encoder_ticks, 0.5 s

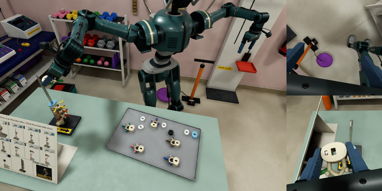R joints 54 122 -57 97 61 -92 -87, 149 -761 396, -29 -68 -68, -92 40 0, 44. L joints 62 104 -51 117 101 -97 16, 294 469 313, 1 0 -100, 0 -100 0, 110. Torso joints 444. Base. Camera 820 -665 840, -61 36 -70, 49 87 2
2660,3440,1396,3153,2743,1006,1062,44,2757,3236,1465,3385,3202,947,2234,110,444,0,0,2048

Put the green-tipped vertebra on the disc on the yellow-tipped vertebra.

2622,3416,1461,3028,2773,894,1089,38,2757,3236,1465,3385,3201,947,2233,110,444,0,0,2048
